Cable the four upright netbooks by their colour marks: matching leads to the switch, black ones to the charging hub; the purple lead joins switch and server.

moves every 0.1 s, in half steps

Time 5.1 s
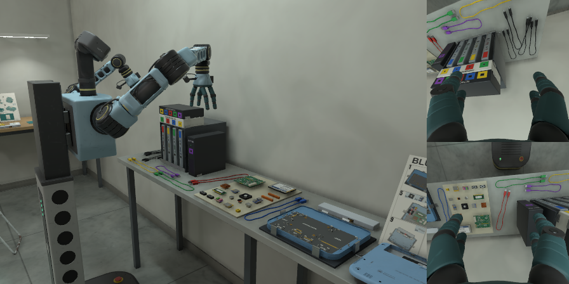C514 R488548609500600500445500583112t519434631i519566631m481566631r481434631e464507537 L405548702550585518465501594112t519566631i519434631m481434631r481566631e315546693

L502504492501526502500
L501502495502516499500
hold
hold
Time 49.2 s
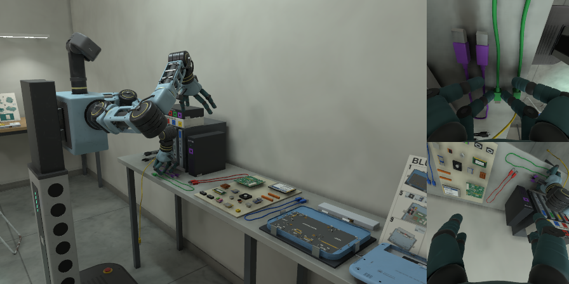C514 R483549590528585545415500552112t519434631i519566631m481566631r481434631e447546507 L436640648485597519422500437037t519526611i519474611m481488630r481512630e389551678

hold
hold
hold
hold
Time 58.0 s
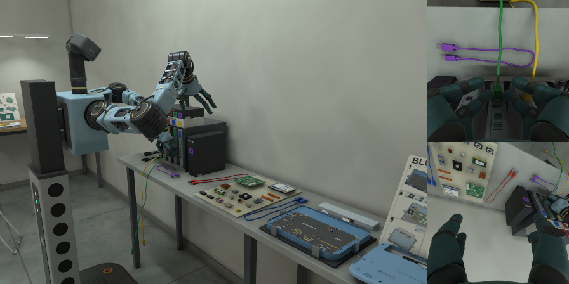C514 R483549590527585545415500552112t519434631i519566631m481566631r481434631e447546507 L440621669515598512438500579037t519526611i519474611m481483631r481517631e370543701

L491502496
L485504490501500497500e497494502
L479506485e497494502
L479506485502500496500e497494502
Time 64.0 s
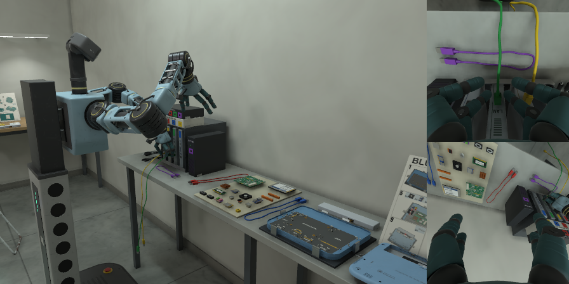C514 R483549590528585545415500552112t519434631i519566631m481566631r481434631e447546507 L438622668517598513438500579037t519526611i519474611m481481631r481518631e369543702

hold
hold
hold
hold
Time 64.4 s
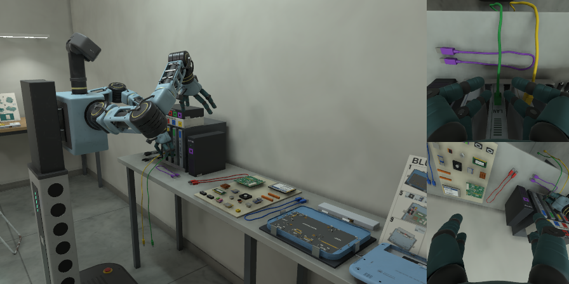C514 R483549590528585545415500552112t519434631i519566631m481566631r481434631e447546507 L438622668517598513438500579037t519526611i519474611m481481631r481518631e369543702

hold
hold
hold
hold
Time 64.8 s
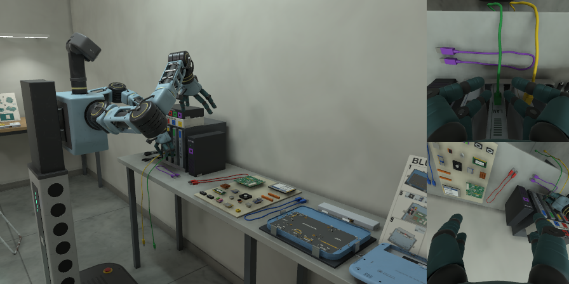C514 R483549590528585545415500552112t519434631i519566631m481566631r481434631e447546507 L438622668517598513438500579037t519526611i519474611m481481631r481518631e369543702

hold
hold
hold
hold
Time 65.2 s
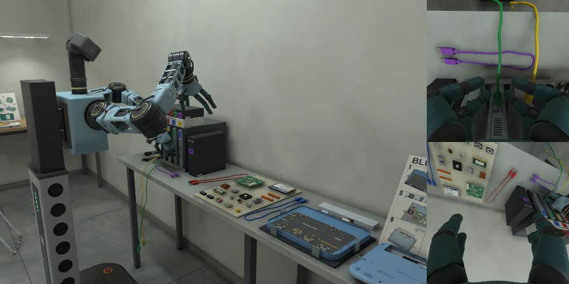C514 R483549590528585545415500552112t519434631i519566631m481566631r481434631e447546507 L438622668517598513438500579037t519526611i519474611m481481631r481518631e369543702

hold
hold
hold
hold
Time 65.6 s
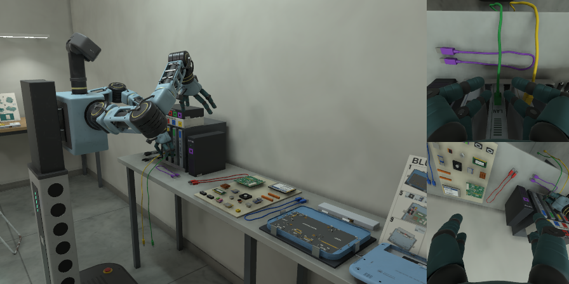C514 R483549590528585545415500552112t519434631i519566631m481566631r481434631e447546507 L438622668517598513438500579037t519526611i519474611m481481631r481518631e369543702

hold
hold
hold
hold
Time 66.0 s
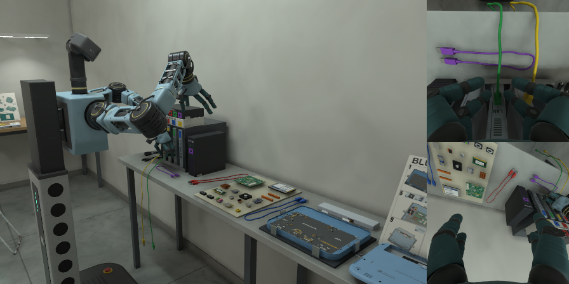C514 R483549590528585545415500552112t519434631i519566631m481566631r481434631e447546507 L438622668517598513438500579037t519526611i519474611m481481631r481518631e369543702

hold
hold
hold
hold
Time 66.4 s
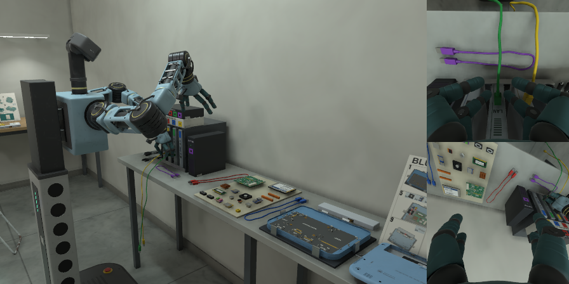C514 R483549590528585545415500552112t519434631i519566631m481566631r481434631e447546507 L438622668517598513438500579037t519526611i519474611m481481631r481518631e369543702

hold
hold
hold
R491508505504518502500t500512500i500488500m500488500r500512500 L489476493
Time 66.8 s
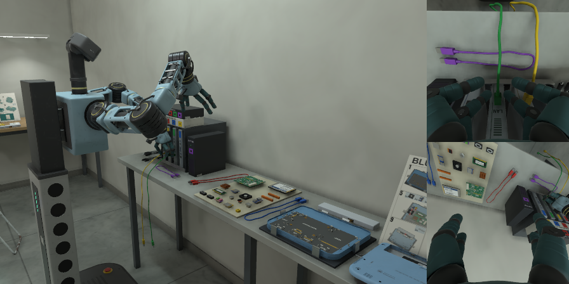C514 R483549591528585545415500553112t519435631i519565631m481565631r481435631e447546507 L438622668517598513438500579037t519526611i519474611m481481631r481518631e369543702

R488516512507536508500 L478450487500502500500e486468504
R485526518509554511500t500511500i500489500m500489500r500511500 L461422493501504497500e466450513
R485532521511564514500t500511499i500490499m500490499r500510499 L445406505500508496500
R485534525511570514500t500511497i500489499m500489499r500511499 L429400533499512494500
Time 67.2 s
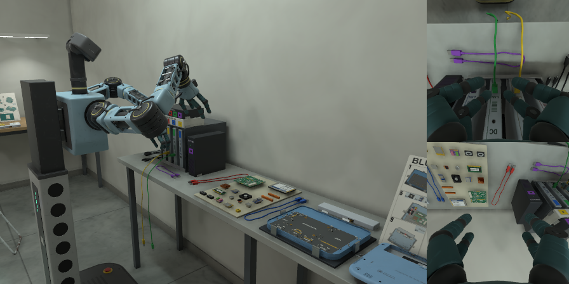C514 R482553593535585540435491576082t519452631i519550631m481550631r481450631e447546508 L432609667519597513441501581037t519526611i519474611m481481631r481518631e364536704

R485536530512572516500t500511491i500489494m500489494r500511494 L417402557499514494500
R488536531512572516500t500517483i500487487m500487487r500513487 L411406577499516491500
R491536531512572516500t500515485i500484483m500484483r500516483 L410408587501516490500
R494536529509574515500t500510489i500486485m500486485r500514485 L411410593501516490500e345500530
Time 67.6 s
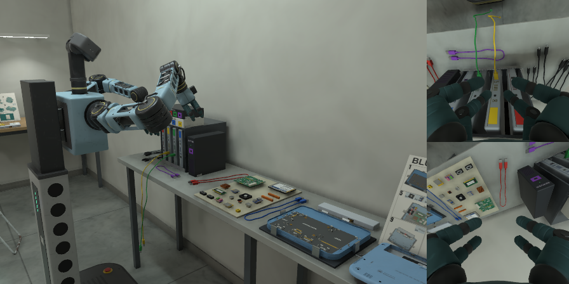C514 R481560598542586529473481595046t519471614i519533618m481533618r481467618e451543511 L418594680526596510449505586037t519526611i519474611m481481631r481518631e342532713

R497538530508574516500i500494492m500494492r500507492 L414408594503516489500e344506516
R501538529508574516500i500497496m500497496r500503496 L416406593503516489500
R503538528508574516500t500502499i500497498m500497498r500503498e528464555 L416406590504516488500
R506540526508574516500t500507497i500489495m500489495r500511495 L415404588506516487500
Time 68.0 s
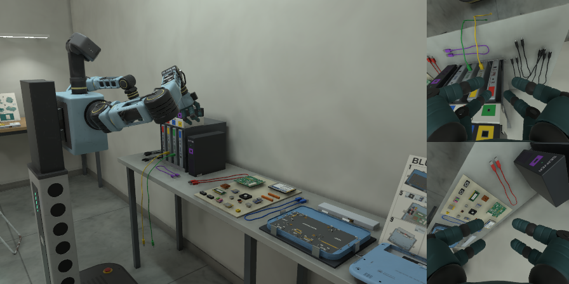C514 R481566603542590514517477596036t519474611i519527612m481527612r481474612e456538520 L404578695534594509457507590037t519526611i519474611m481481631r481518631e316534714

R509540523507574515500t500502499i500497499m500497499r500503499 L415402588509514488500
R512542521505572516500t500498501i500502500m500502500r500498500 L414402586512512486500
R516542519505572516500 L413404585514512485500
R520544514503574517500 L411408581516510484500
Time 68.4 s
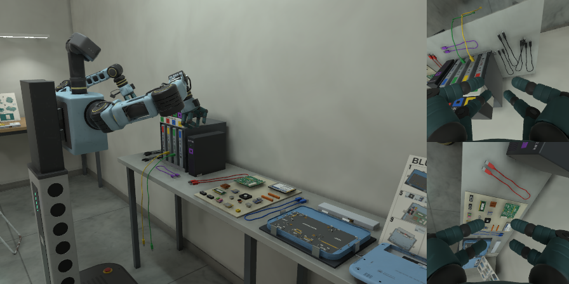C514 R483574606536593499558478579035t519474611i519526611m481526611r481475611e460534530 L391562710543589512465504594037t519526611i519474611m481481631r481518631e298541711

R522544510502574515500t500499500e517492552 L415414576514508485500
R525546506501574513500e514494547 L427428565512506488500
R525546503503574512500 L444442550509504492500
R528548500502574511500 L465464530
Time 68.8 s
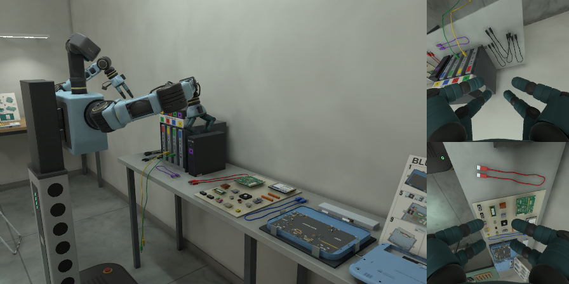C514 R487581607526596488584484551037t519473611i519526611m481526611r481474611e463533538 L380551720549586515469501595037t519526611i519474611m481481631r481518631e290546707

R530548496500574512500 L482482513503500498500
R530550491500574512500
R529550490502574511500
R525552487501574509500
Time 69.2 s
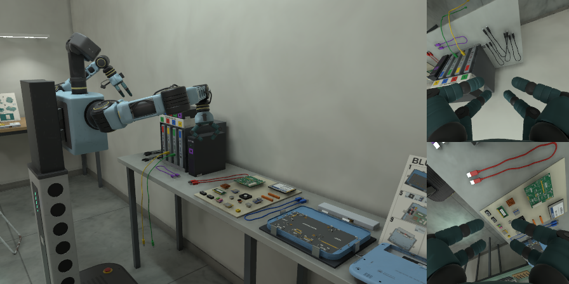C514 R492590606510597479600491505037t519473611i519526611m481526611r481474611e465536544 L378549722550585516469500595037t519526611i519474611m481481631r481518631e289547706

R524552486501574509500e508518521
R521552488500574507500e507518519 L499498498
R517552490500574507500e506518517
R509552495499574505500e505520516
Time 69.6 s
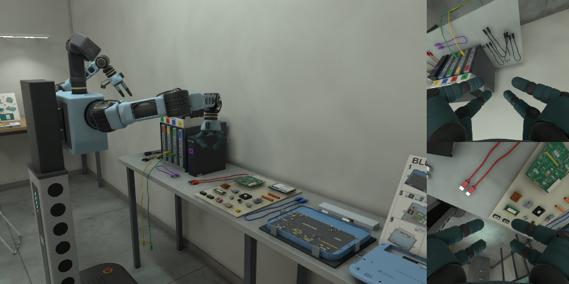C514 R495599605495597477592496462037t519473611i519526611m481526611r481474611e466539547 L378549722550585516469500595037t519526611i519474611m481481631r481518631e289547706

R500552500500574504500e505522513
R487554510502574503500e505520513
R476556522502574503500
R459564541502574503500
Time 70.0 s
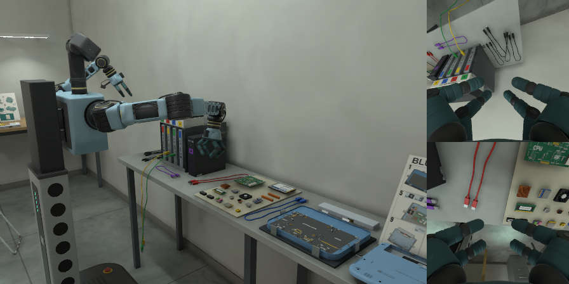C514 R493609607483597483568498426037t519473611i519526611m481526611r481474611e467542549 L378549722550585516469500595037t519526611i519474611m481481631r481518631e289547706

R443572557501572502500
R441584561503560501500
R447590555503544501500
R465588535503526501500
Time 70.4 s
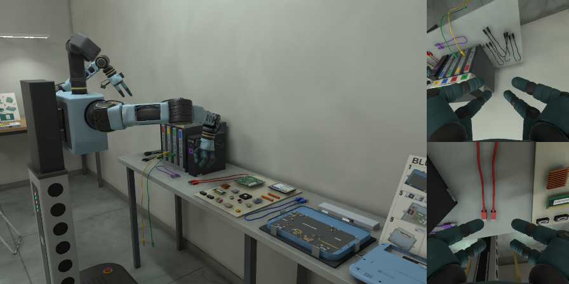C514 R484623617478597489540499408037t519473611i519526611m481526611r481474611e468548554 L378549722550585516469500595037t519526611i519474611m481481631r481518631e289547706

R482576517
R493552504
hold
R499508498502500499500
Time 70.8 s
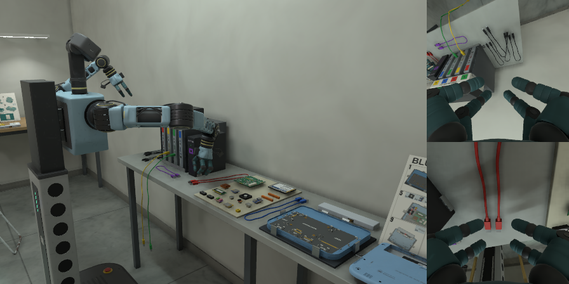C514 R483631619477597490537500407037t519473611i519526611m481526611r481474611e468553557 L378549722550585516469500595037t519526611i519474611m481481631r481518631e289547706

R499500498
hold
hold
hold
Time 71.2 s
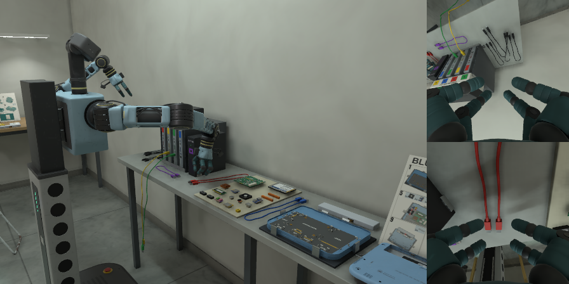C514 R483632619477597491537500407037t519473611i519526611m481526611r481474611e468553556 L378549722550585516469500595037t519526611i519474611m481481631r481518631e289547706

hold
L500498496
hold
hold
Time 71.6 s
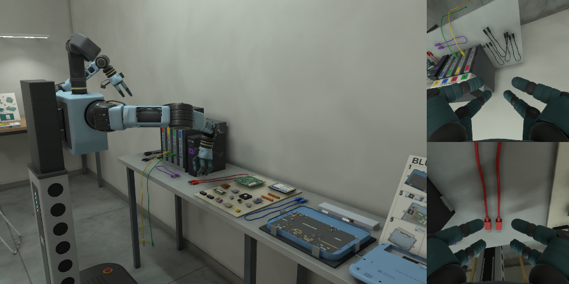C514 R483631619477597491537500407037t519473611i519526611m481526611r481474611e468553556 L378549722550585516469500595037t519526611i519474611m481481631r481518631e289547706

hold
Rm500494504r500506504
Rm500493505r500507505
Rm500493505r500507505
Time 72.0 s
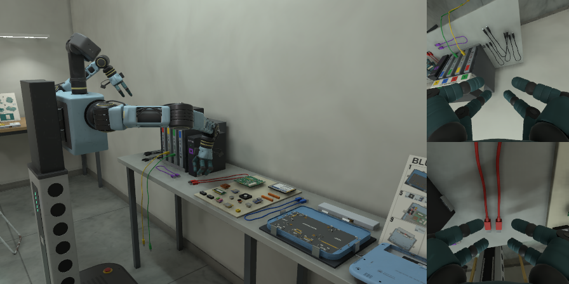C514 R483631619477597491537500407037t519473611i519526611m481522615r481479615e468553556 L378549722550585516469500595037t519526611i519474611m481481631r481518631e289547706

Rm500493504r500507504
Rm500492504r500508504
Rm500492503r500508503
Rm500492503r500508503
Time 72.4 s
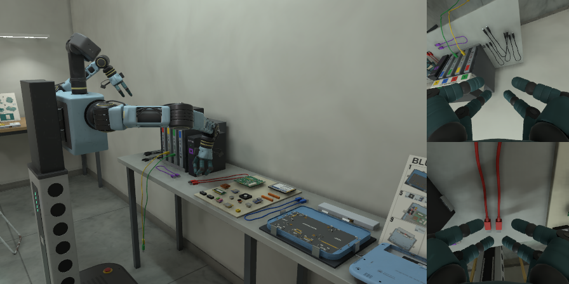C514 R483631619477597491537500407037t519473611i519526611m481513619r481487619e468553556 L378549722550585516469500595037t519526611i519474611m481481631r481518631e289547706

Rm500492503r500507503
Rm500496503r500504503
Rm500500504r500500504
Rm500503505r500497505
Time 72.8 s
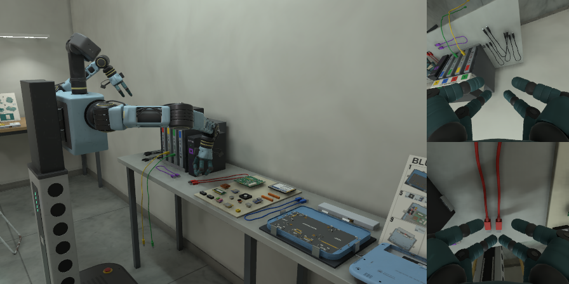C514 R483631619477597491537500407037t519473611i519526611m481509623r481491623e468553556 L378549722550585516469500595037t519526611i519474611m481481631r481518631e289547706

Rm500504505r500496505
Rm500505505r500495505
Rm500506505r500494505
Rm500506504r500494504
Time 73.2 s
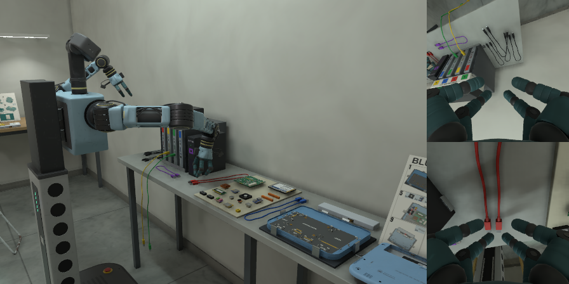C514 R483631619477597491537500407037t519473611i519526611m481516630r481484630e468553556 L378549722550585516469500595037t519526611i519474611m481481631r481518631e289547706

hold
Rm500502501r500498501
hold
hold
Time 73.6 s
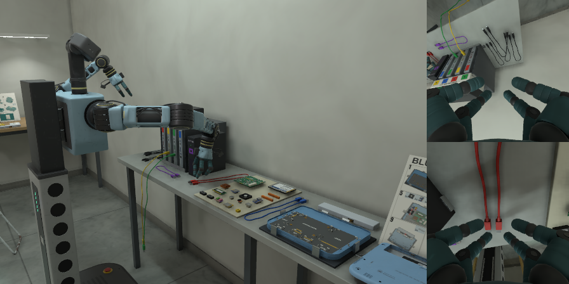C514 R483631619477597491537500407037t519473611i519526611m481518631r481482631e468553556 L378549722550585516469500595037t519526611i519474611m481481631r481518631e289547706

hold
hold
hold
hold
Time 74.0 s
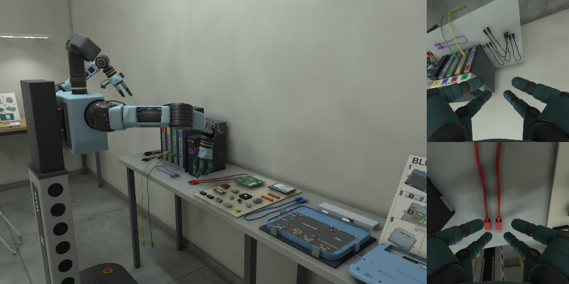C514 R483631619477597491537500407037t519473611i519526611m481518631r481482631e468553556 L378549722550585516469500595037t519526611i519474611m481481631r481518631e289547706

hold
hold
hold
hold
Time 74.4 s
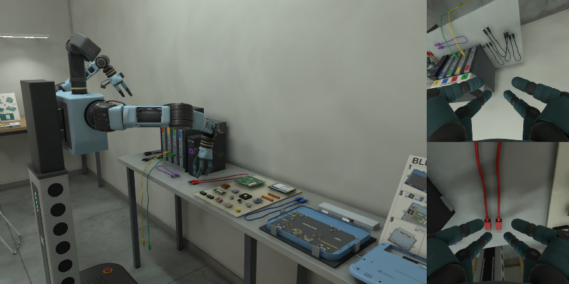C514 R483631619477597491537500407037t519473611i519526611m481518631r481482631e468553556 L378549722550585516469500595037t519526611i519474611m481481631r481518631e289547706

hold
hold
hold
hold
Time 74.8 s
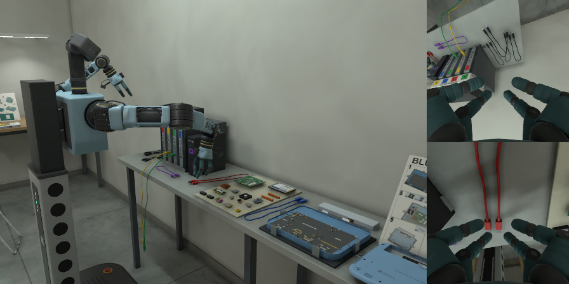C514 R483631619477597491537500407037t519473611i519526611m481518631r481482631e468553556 L378549722550585516469500595037t519526611i519474611m481481631r481518631e289547706

hold
hold
hold
hold
